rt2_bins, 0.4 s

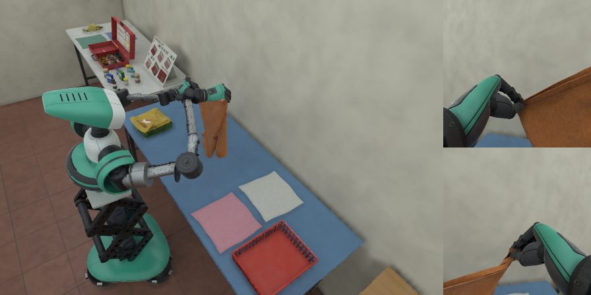R 621 -112 591, 72 10 -68, 66 -37 65, 0, tips 13 39 125, 22 50 126, 4 49 126, -12 47 121, -27 49 110. L 614 136 469, 82 -14 -56, -56 -41 -72, 0, tips 17 -39 125, 22 -51 126, 8 -50 126, -13 -47 122, -27 -49 109. Base. Camera -109 -1048 1395, 44 56 -70, 83 -56 7

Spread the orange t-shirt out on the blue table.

0 128 124 117 103 130 143 255 128 128 128 128 128 128 128 128 128 128 128 128 128 128 128 130 140 150 159 140 118 255 128 128 128 128 128 128 128 128 128 128 128 128 128 128 128 128 128 128
